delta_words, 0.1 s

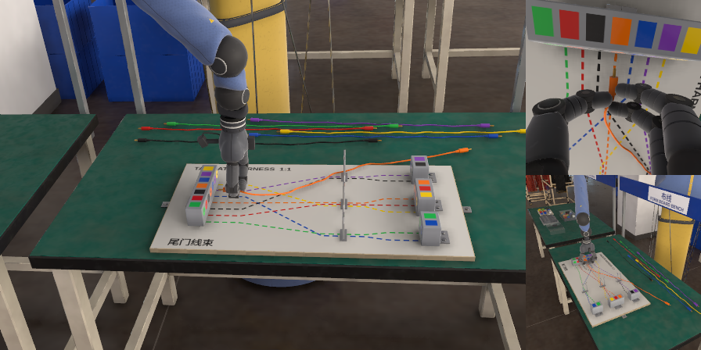R -120 834 1287, -5 100 1, 7 -1 100, 0, tips 0 -13 159, 15 12 160, -15 4 161. Base. Camera 882, -3 52 85, 100 6 0

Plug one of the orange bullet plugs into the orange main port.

R left 2 down 1t500509495i500493497m500493496 B500500500
